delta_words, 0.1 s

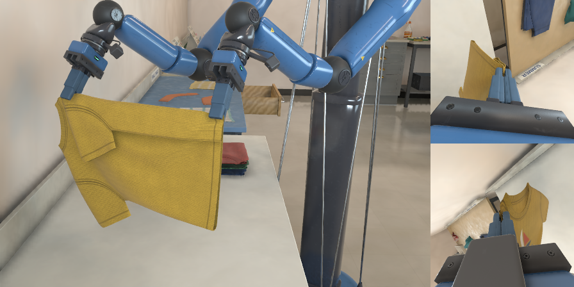R -343 231 1044, -36 81 -47, 33 58 74, 5. L 9 230 888, -23 82 -53, -33 -58 -75, 4. Base. Camera 605, 1 31 95, 100 -2 0

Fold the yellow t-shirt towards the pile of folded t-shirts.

R left 3 up 1 near 3 cw 2 close 5 L left 9 near 16 cw 2 close 2 B500500500
